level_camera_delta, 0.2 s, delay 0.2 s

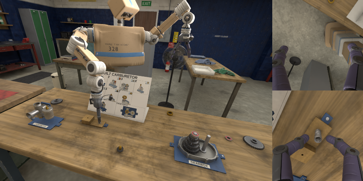R -199 488 602, 0 100 0, 32 0 -95, 36, tips 0 -27 146, 0 26 147. L 329 151 910, 0 100 0, -96 0 -27, 126, tips 0 75 146, 0 -74 147. Base. Camera 544, 2 44 90, 100 -5 0

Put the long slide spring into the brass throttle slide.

R500500500500500500489t500506500i500495500 L500500500 B500500500
